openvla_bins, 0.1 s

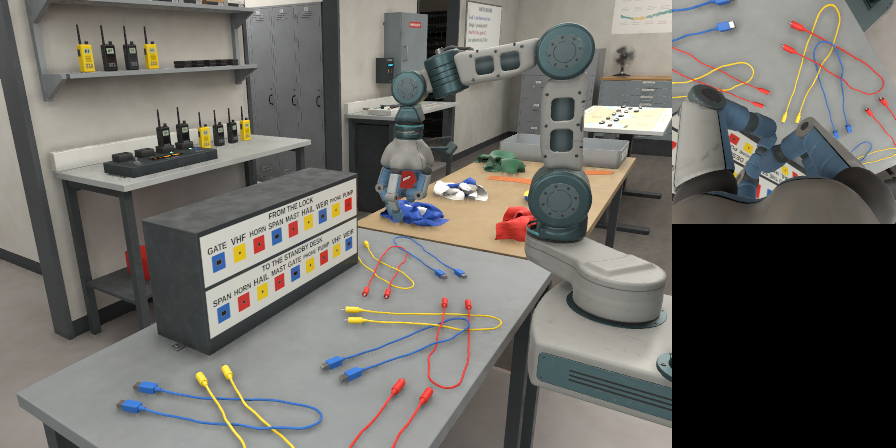R 151 -30 1151, -1 95 31, -58 25 -78, 34, tips 0 -25 127, -24 0 112, 0 28 157, -28 0 158. Base. Camera 571, -2 -95 -31

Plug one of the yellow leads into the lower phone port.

121 145 131 127 129 136 54 128 128 128 128 128 126 128 128 128 128 128 128 128 128 128
